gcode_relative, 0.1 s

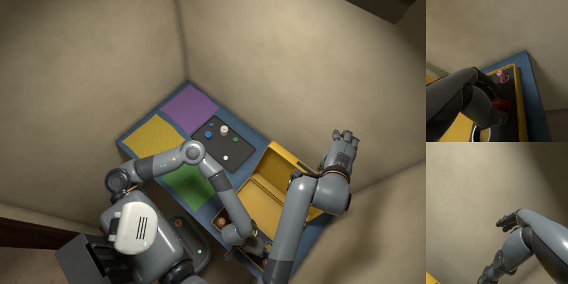R 648 -205 565, 44 16 -88, 83 29 47, 96, tips 17 -13 122, 29 106 123, 6 107 125, -18 107 121. L 346 -289 57, 1 -2 -100, -55 83 -2, 31, tips 17 -23 124, 26 -71 124, 6 -71 125, -13 -40 66. Camera 189 -209 1261, 27 33 -91, 77 -63 0

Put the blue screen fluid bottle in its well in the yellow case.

T2 G91 G1 X0.0 Y0.0 Z3.0 A0.0 B0.0 C0.0 S31.6
